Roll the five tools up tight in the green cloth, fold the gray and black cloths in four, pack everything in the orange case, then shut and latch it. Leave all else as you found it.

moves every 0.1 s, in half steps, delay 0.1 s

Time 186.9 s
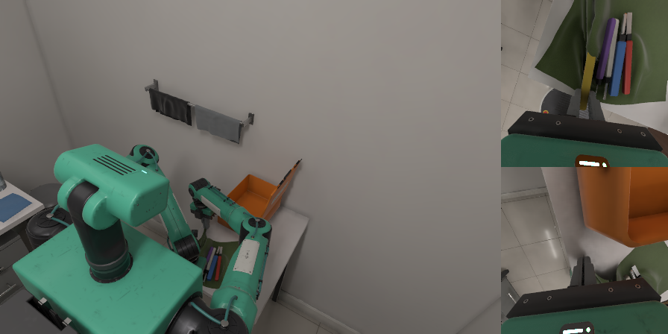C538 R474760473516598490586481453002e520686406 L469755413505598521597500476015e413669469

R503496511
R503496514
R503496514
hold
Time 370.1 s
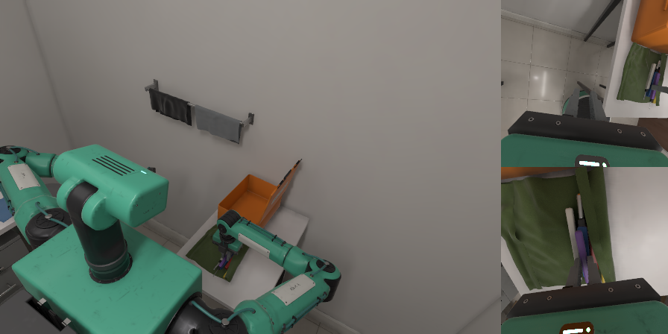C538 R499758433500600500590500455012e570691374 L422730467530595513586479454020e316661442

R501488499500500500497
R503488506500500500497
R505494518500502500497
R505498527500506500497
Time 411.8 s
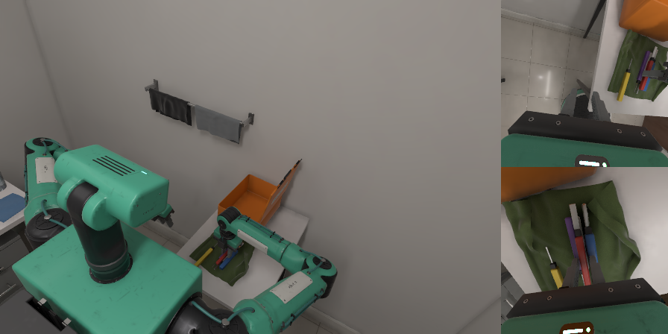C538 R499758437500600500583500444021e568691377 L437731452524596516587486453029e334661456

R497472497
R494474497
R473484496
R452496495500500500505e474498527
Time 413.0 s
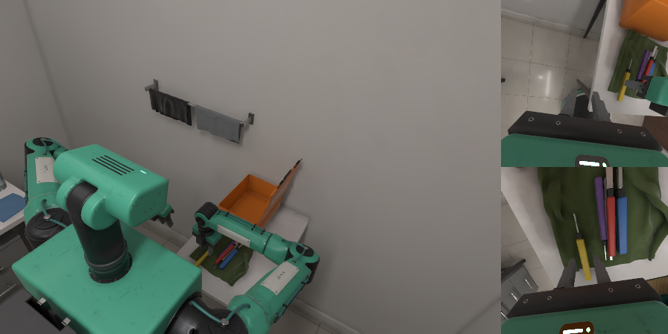C538 R478753436500600500583500444033e557692387 L437731452524596516587486453029e334661456

hold
hold
hold
hold
hold
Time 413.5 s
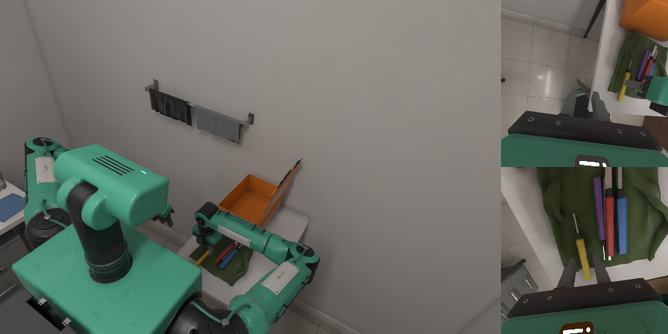C538 R478753436500600500583500444033e557691387 L437731452524596516587486453029e334661456

R500508497500498500497
R497518497
R496522499
R497520500500498500500
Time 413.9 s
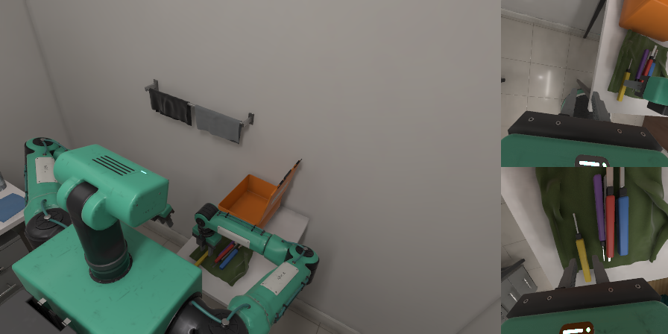C538 R478755436500600500583500445030e556693387 L437731452524596516587486453029e334661456

R499520499
R499518499
R500510497
R500502497
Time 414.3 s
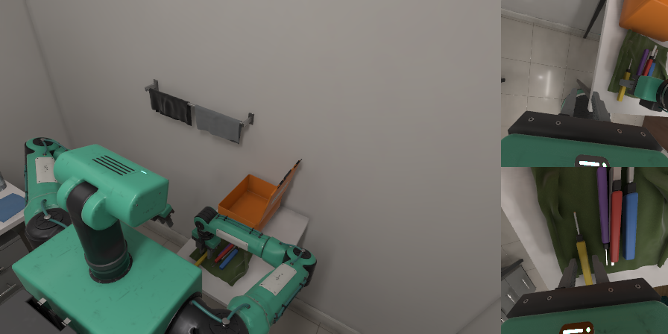C538 R478760437500600500584500446030e555695386 L437731452524596516587486453029e334661456

R500500497
hold
hold
R500498497500500500494
hold
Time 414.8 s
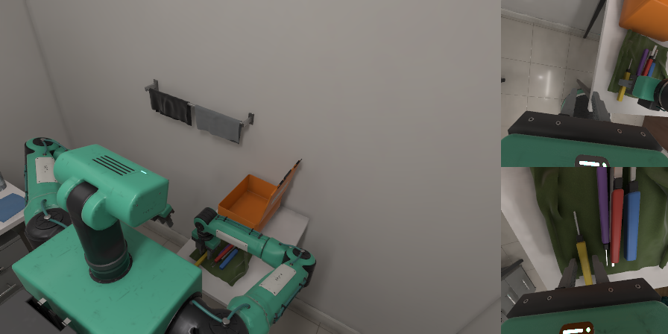C538 R478761437500600500584500445030e555695386 L437731452524596516587486453029e334661456

hold
R501498499500500500494
hold
R501498499501500501494
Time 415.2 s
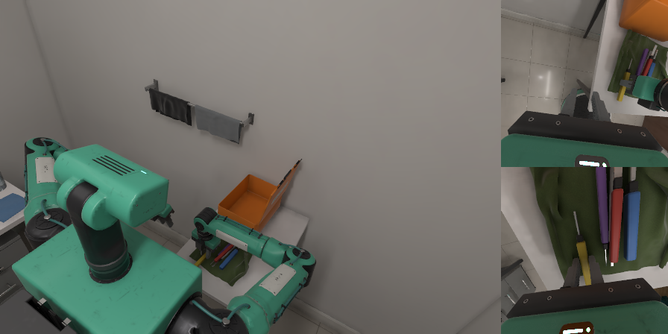C538 R478761437500600499584500445018e555695386 L437731452524596516587486453029e334661456

R500498497
R500498497500500500495
hold
R501498499500500500495
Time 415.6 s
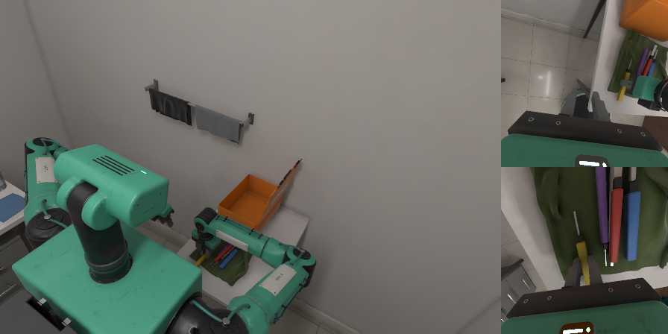C538 R477761437500600500584500446015e555696386 L437731452524596516587486453029e334661456

R500498497500500500504
hold
hold
hold
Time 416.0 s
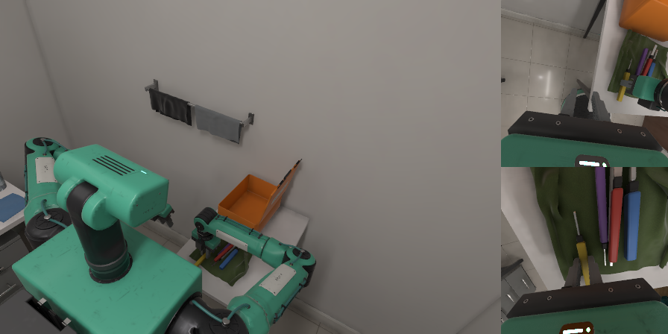C538 R477761437500600499584500445015e555695386 L437731452524596516587486453029e334661456

hold
hold
hold
hold
R504484498
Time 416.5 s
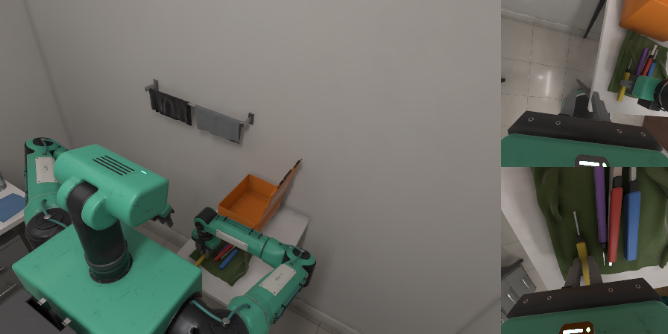C538 R477761437500600499584500446015e555695386 L437731452524596516587486453029e334661456

R507468498
R508462497
R510464498e511476503
R523472500501500499500
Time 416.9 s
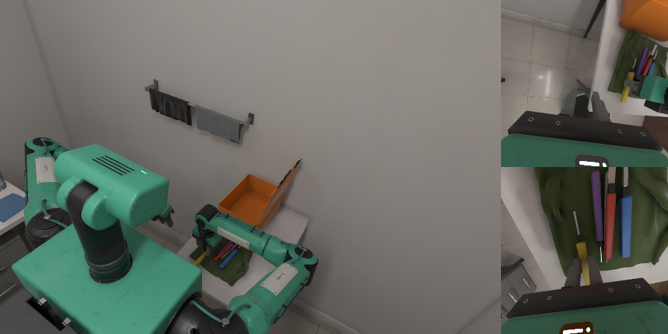C538 R478756437500600500584500446015e556693386 L437731452524596516587486453029e334661456

R535480498
R542484496
R542486496
R544492498
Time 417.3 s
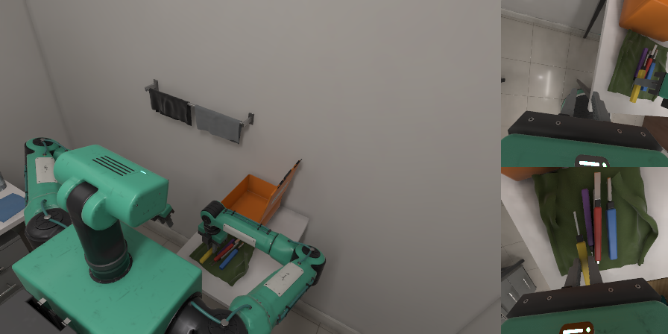C538 R485751437500600500584500445015e561689384 L437731452524596516587486453029e334661456

R545498499
R548502499
R548502499
R547502498
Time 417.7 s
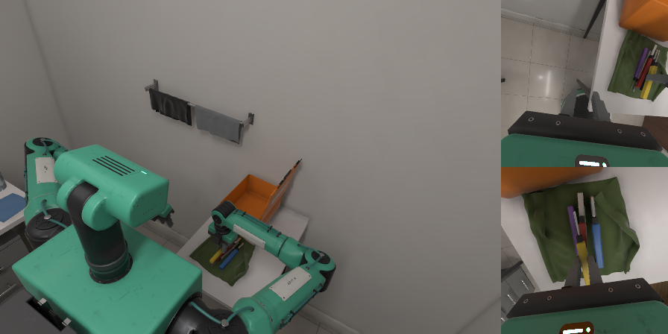C538 R495750437500600500584500446015e567688379 L437731452524596516587486453029e334661456

R544502498
R528508497
R510514498
R500518497e499500501
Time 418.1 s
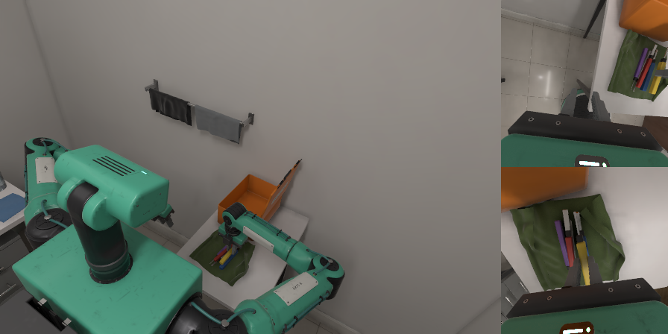C538 R504752437500600500584500446015e572688374 L437731452524596516587486453029e334661456

R499516499e499500501
R499508499e499506499
hold
hold
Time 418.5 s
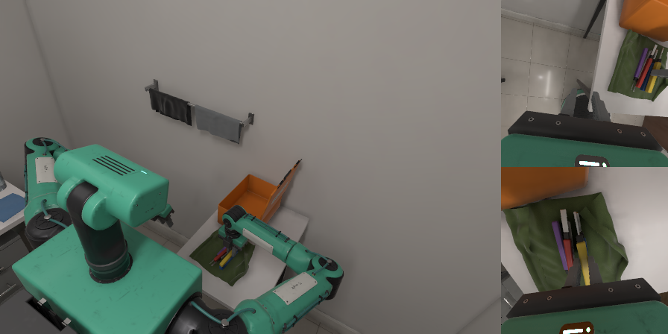C538 R504755437500600500584500445015e571689374 L437731452524596516587486453029e334661456

hold
R501500499
R501504499
hold
hold
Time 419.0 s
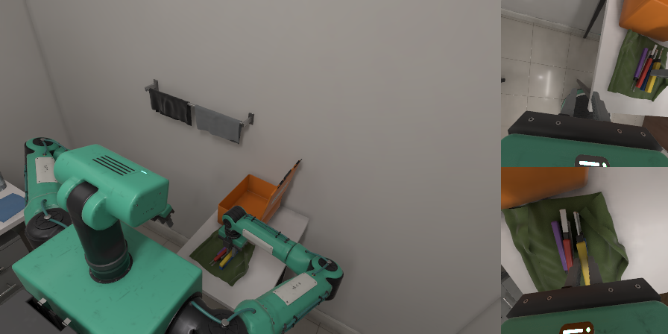C538 R504756437500600500584500445015e571689374 L437731452524596516587486453029e334661456

hold
R501498499501500501510
R501498499500500500508
hold
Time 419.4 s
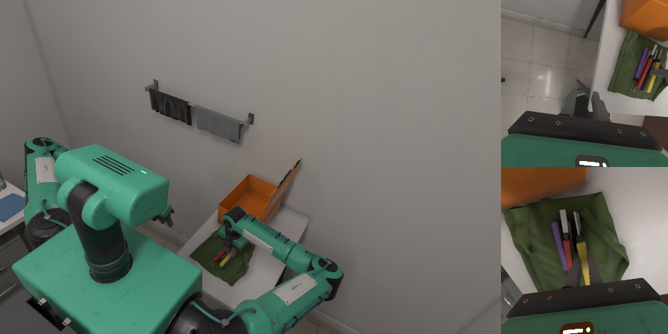C538 R504756437500600500584500445024e571689374 L437731452524596516587486453029e334661456

hold
hold
hold
R498486496501498501503
R497478497501498501519
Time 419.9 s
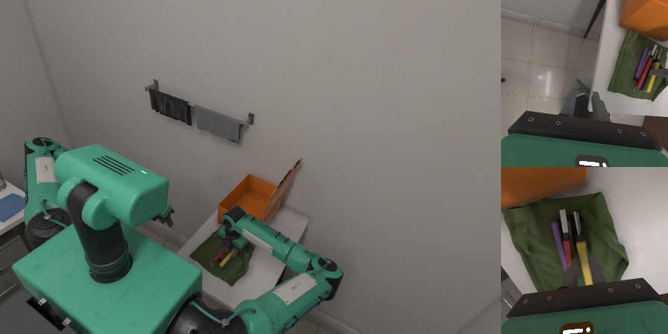C538 R504756437500600500584500446023e571689374 L437731452524596516587486453029e334661456

R493482502
R489492506500500500516
R487498507
R489500506500502500516
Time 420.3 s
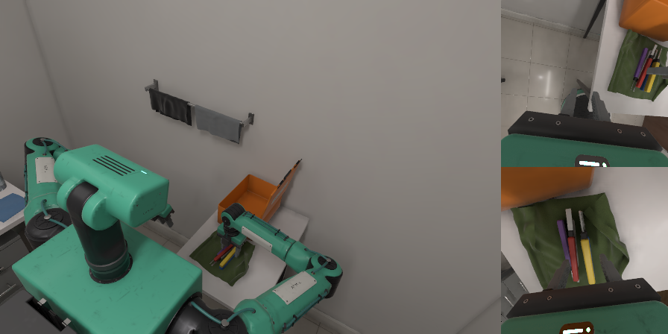C538 R502753438500600500584500446058e570688375 L437731452524596516587486453029e334661456

R489498506
R489500506
R494510503
R497522500
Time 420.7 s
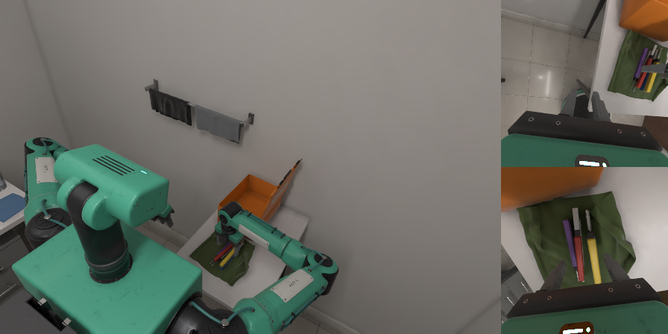C538 R499753440500600500584500446074e568688378 L437731452524596516587486453029e334661456

R499526499
R500526497
R500526497
R500524497
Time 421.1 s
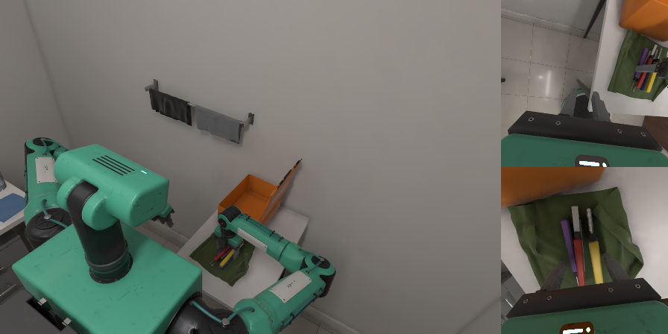C538 R499759440500600500584500445074e567691377 L437731452524596516587486453029e334661456

R501514499
hold
R500498497
hold
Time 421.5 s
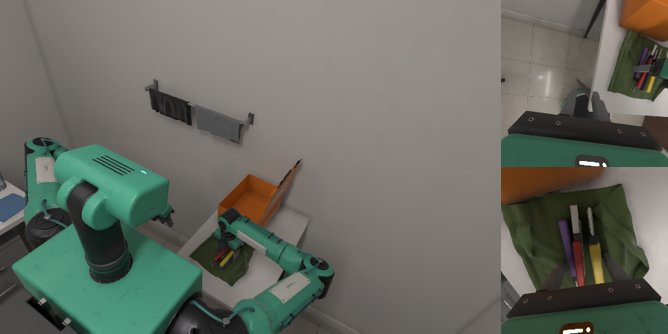C538 R499762440500600500584500446074e566693377 L437731452524596516587486453029e334661456

R500498497500500500494
R501498499
R503498497500498500497
Re501494501
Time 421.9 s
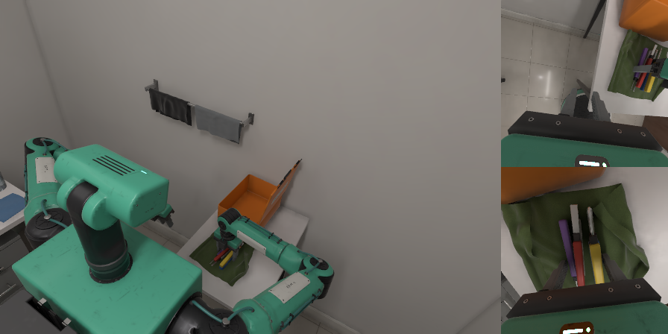C538 R499762440500600500584500446065e566693377 L437731452524596516587486453029e334661456

hold
hold
hold
R501498499500500500497
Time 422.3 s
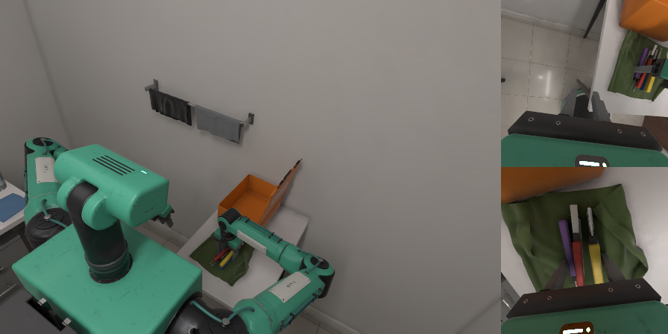C538 R499762440500600500584500446065e566692377 L437731452524596516587486453029e334661456

hold
R500498497500500500497
R501498496
R504498496500500500497
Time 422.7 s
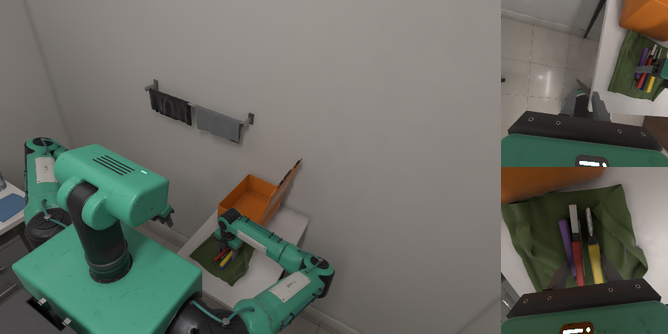C538 R499762440500600500584500446059e566692377 L437731452524596516587486453029e334661456

hold
R503498497501502501497
R504498496
R504498496500500500500
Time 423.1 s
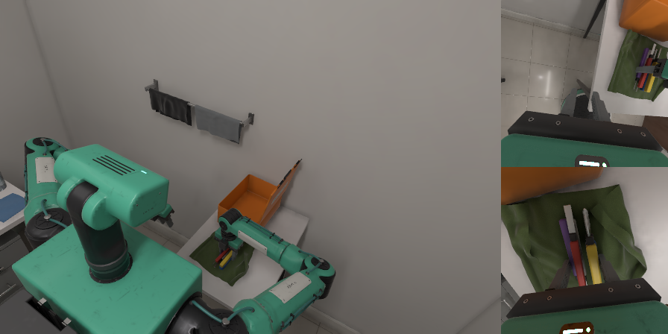C538 R500762440499600500584501446053e567693377 L437731452524596516587486453029e334661456

hold
R503498497500500500496
hold
R504498496
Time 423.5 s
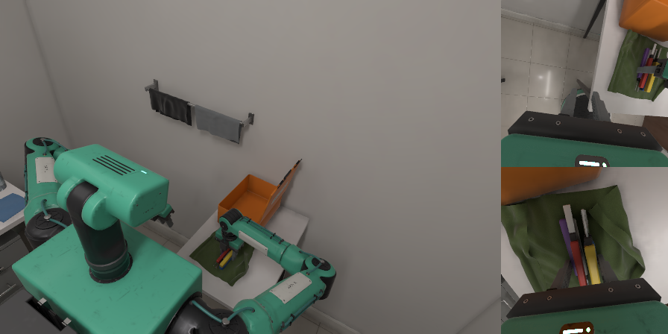C538 R501762439500600500584500446049e567693376 L437731452524596516587486453029e334661456

hold
R501498496500500500496
R501498496
hold
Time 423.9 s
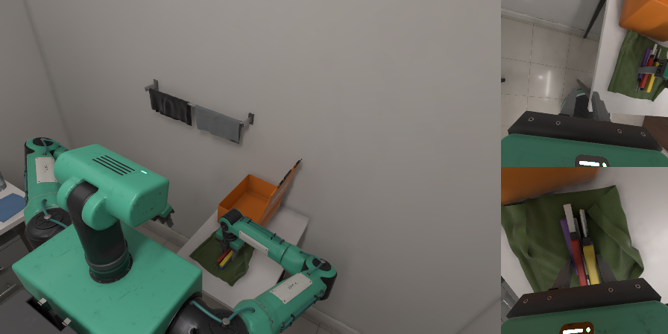C538 R501762439500600500584500446045e568692376 L437731452524596516587486453029e334661456

R503500497
hold
hold
hold
hold
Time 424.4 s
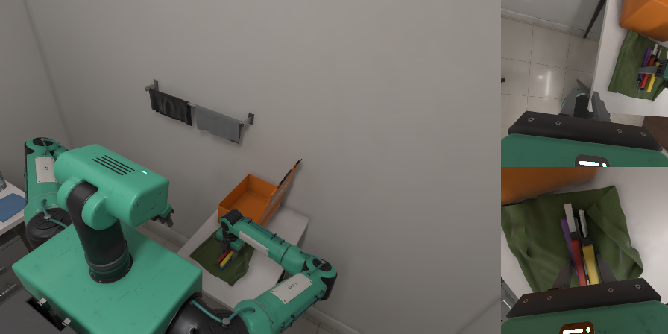C538 R501762439500600500584500446045e568693376 L437731452524596516587486453029e334661456

R501498499500500500492
hold
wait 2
R500498497500500500492
hold
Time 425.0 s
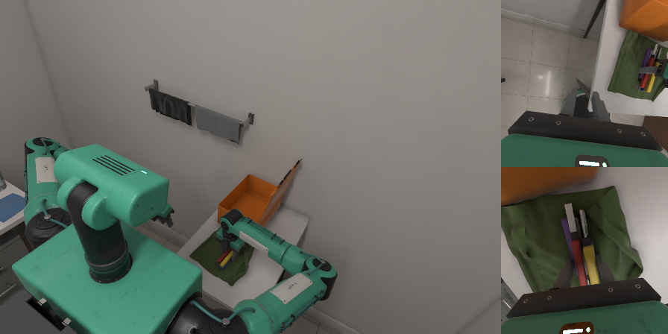C538 R501762439500600500584500446043e568693376 L437731452524596516587486453029e334661456

hold
hold
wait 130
R500498497500500500513
hold
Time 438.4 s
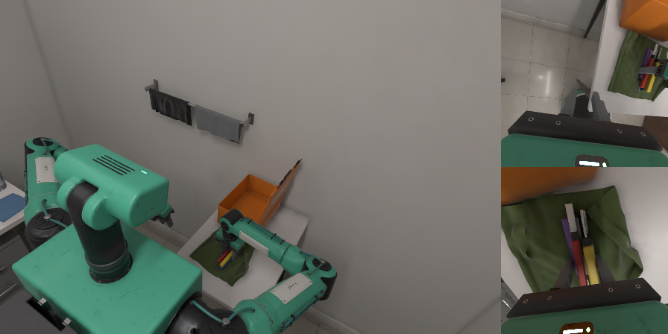C538 R501762439500600500584500446043e568693376 L437731452524596516587486453029e334661456

hold
hold
R501498499
hold
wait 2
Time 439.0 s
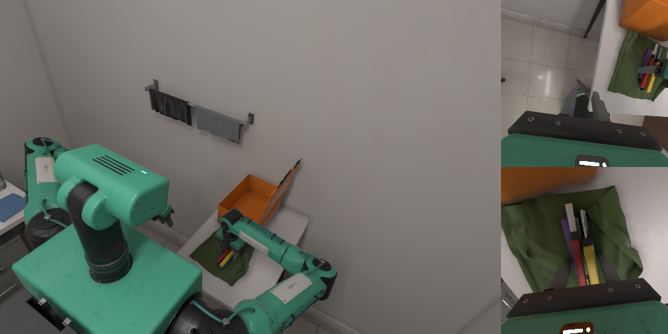C538 R501762439500600499584500446056e568692376 L437731452524596516587486453029e334661456

hold
R500484497 L521500481501500501500
R500468497 L540502464502500504500
R503464497503500500500 L549502458502500504500
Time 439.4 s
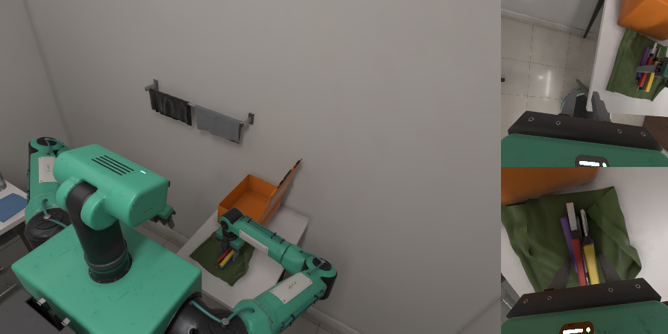C538 R501760439500600500584500446056e568692376 L440731449523596517587487453029e336661458

R504466496 L549502458502500504497e583502538
R501464496 L546502458502500504500e583500535
R500466497500500500496 L546504458503502503500
R510480501500494500500e506482503 L551508458504502504500
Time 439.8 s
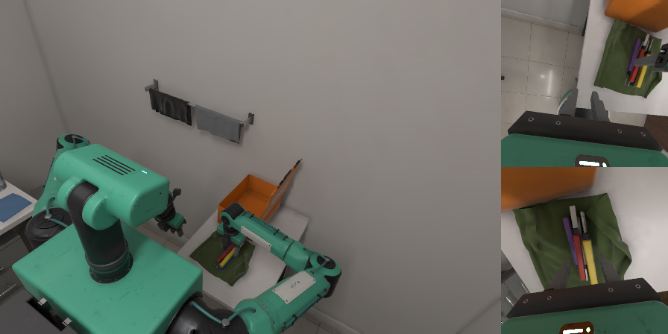C538 R502753439500600501584501446054e570688376 L450732441520596518588490453026e354661466

R521490507501488499496e508482497 L559512459504502504500
R528496508503488497500 L561516459504502504500
R528496508503488497496 L561516459504502504500
R527496506501486499500 L561516459503504503500
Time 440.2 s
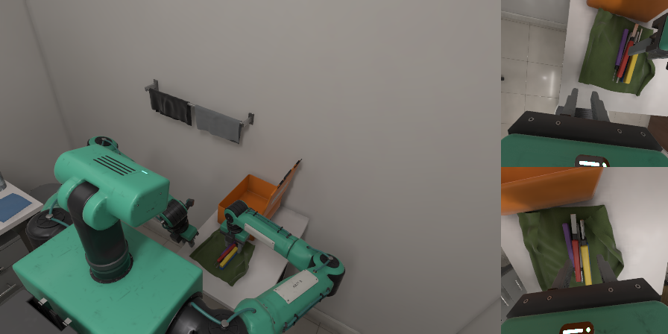C538 R506751440501600502588500452043e571685375 L463735432517596521587495451026e376665472

R526496508503486500496 L560516460503504503500
R526496508504486498500 L559516459504502504500
R526496508503488497495 L560516458504502504500
R526496508501488499500 L559518459503504503500
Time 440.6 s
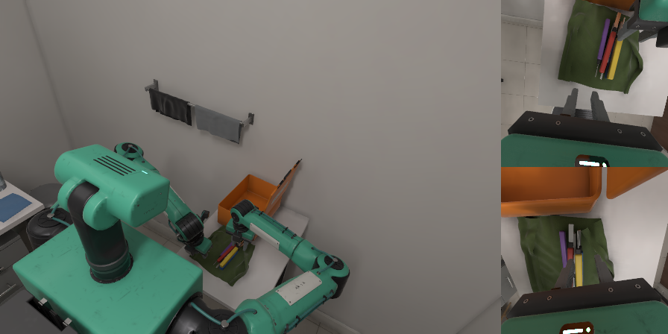C538 R512750443502600504593500462034e574684373 L477739423515596523586499449026e399669471

R524496507501486499500 L559516462503504503500
R519500507503486497500 L552518469
R513504507503488497496 L543520478503502500500
R509506505503488497500 L539520482
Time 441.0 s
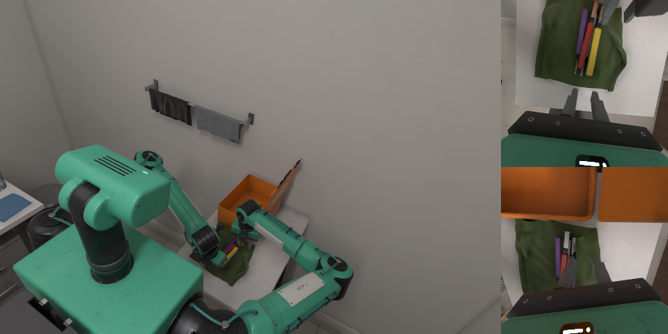C538 R517750444502600506596499472030e575683372 L489744416513596524585502448026e417673467

R509506503501486499500 L539520482501502499500
R509508503501486499500 L539522482501504499500
R510508504503486497495 L542520482504504498500
R509506505503486497500 L542520482
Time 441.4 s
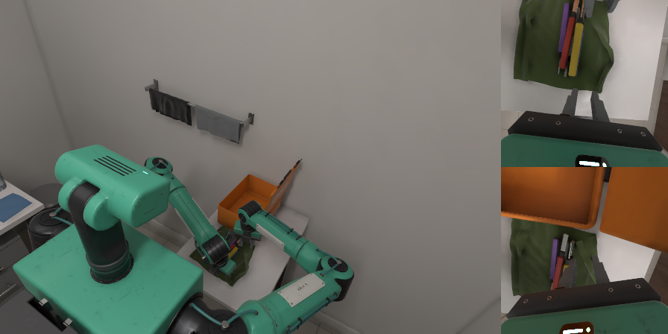C538 R519752446503600507598498482025e576683371 L499749413514596526584502446026e427677463

R509504505500488497500 L536518482501502499500
R504502501 L521510490
R500500500501498499500
hold
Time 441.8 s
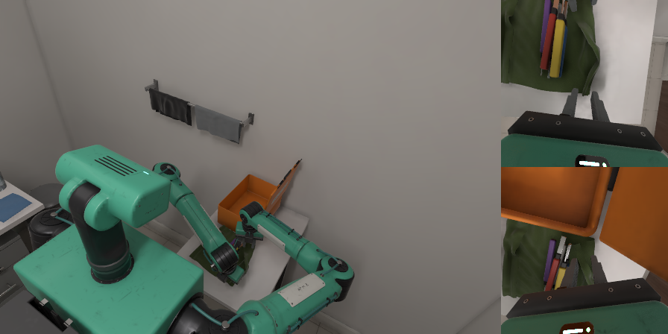C538 R521753447504600508599497489026e576683371 L505752410514595527584503445026e434679459

R496498499500500500500
L499500499
hold
L497500500
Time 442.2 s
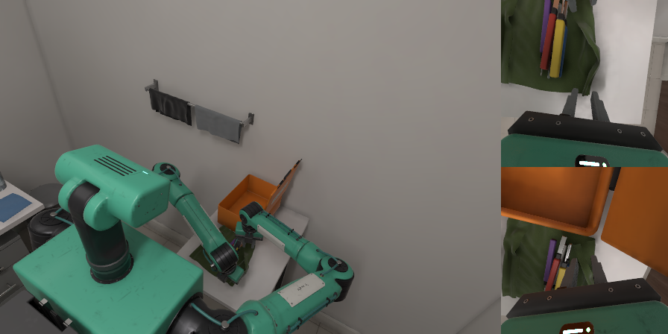C538 R521754447504600508599497489026e576683371 L505752410515595527584503445026e434679459

R497496500
hold
R497498500
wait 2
R499508499500498500497 L502508504499504501495
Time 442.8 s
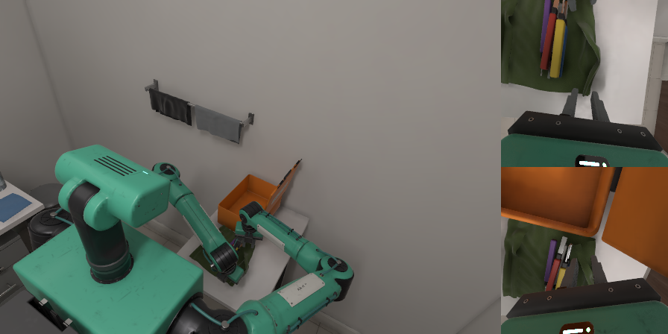C538 R521753447504600508599497489026e576683371 L505752410515595527584503445026e434679459

R500518500500494500495 L506518508499508504500
R501522501500494500500 L509522508497510506492
R501520501499494499500e494504506 L507520507496510504500
R500518500e494502506 L503514503497506503500
